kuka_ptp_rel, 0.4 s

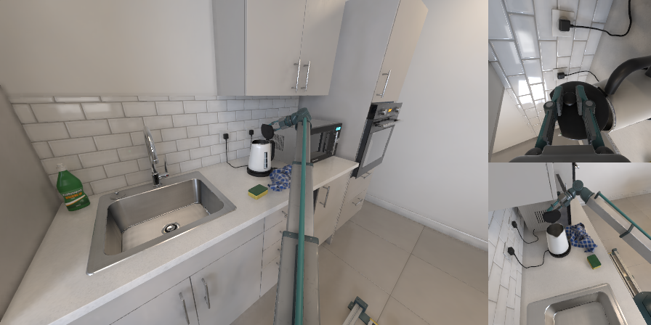R joints 53 115 265 276 60 -83 29, 800 -660 293, 88 26 -40, -37 -16 -92, 22. Torso joints 377. Base. Camera 30 115 494, 75 -55 -38, -59 -81 0

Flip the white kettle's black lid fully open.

PTP_REL {A1 0.00, A2 0.00, A3 0.1, A4 0.2, A5 -0.22, A6 0.10, A7 0.45}
GRIP(0.3)
